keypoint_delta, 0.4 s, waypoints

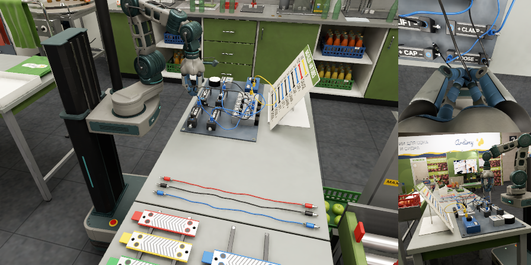R -29 582 1123, 2 100 -1, -80 1 -60, 1, tips 0 -11 158, 10 0 160, 0 9 160, -11 0 160. Base. Camera 1584, 0 59 81, 100 1 0

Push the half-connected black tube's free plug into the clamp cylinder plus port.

R498469491505500497519500496t500512494i479500488m500480488r521500488 B500500500
